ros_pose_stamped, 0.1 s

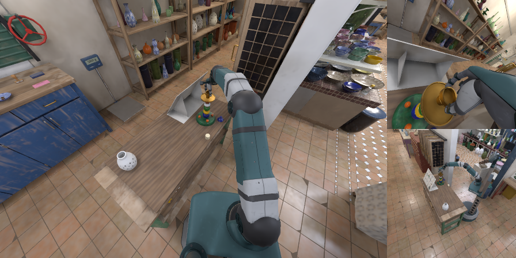R 789 169 290, 0 0 -100, 98 20 0, 18, tips 2 23 124, 27 69 126, 6 44 70. Base. Head 7 52. Camera 15 182 847, 61 7 -79, 12 -99 0
pose: {position: {x: 0.7888, y: 0.1687, z: 0.2898}, orientation: {x: 0.631, y: 0.776, z: 0.001, w: 0.000}}
gripper: {position: 0.0184}
thumb: {thumb_x: 0.0020, thumb_y: 0.0233, thumb_z: 0.1245}
index: {index_x: 0.0275, index_y: 0.0689, index_z: 0.1256}
middle: {middle_x: 0.0062, middle_y: 0.0445, middle_z: 0.0698}
base: {forward: 0.0000, left: 0.0000, turn_left: 0.000}
head: {pan: 0.119, tilt: 0.903}

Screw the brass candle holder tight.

pose: {position: {x: 0.7887, y: 0.1682, z: 0.2901}, orientation: {x: 0.631, y: 0.776, z: 0.000, w: -0.001}}
gripper: {position: 0.0070}
thumb: {thumb_x: 0.0170, thumb_y: 0.0333, thumb_z: 0.1225}
index: {index_x: 0.0185, index_y: 0.0599, index_z: 0.1226}
middle: {middle_x: 0.0062, middle_y: 0.0445, middle_z: 0.0691}
